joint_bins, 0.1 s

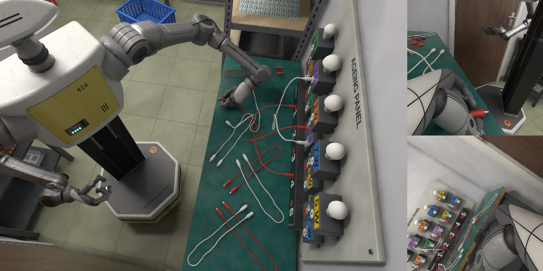R joints -45 32 -32 114 -29 35 123, 209 -106 898, 9 99 8, 99 -8 -8, 10, tips 17 32 122, 18 70 123, 6 47 80, -11 43 71. L joints -13 64 -3 80 113 -100 -67, 213 557 807, -61 -28 -74, -41 91 0, 11, tips 16 -31 123, 18 -70 124, 7 -47 80, -11 -44 71. Torso joints 796. Base. Camera 687 -7 1868, -33 30 -90, 70 72 -2

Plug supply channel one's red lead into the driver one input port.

128 128 128 128 128 128 128 26 128 128 128 128 128 128 128 128 128 128 128 128 128 128 128 127 128 128 128 27 128 128 128 128 128 128 128 128 128 128 128 128 128 128 128 128
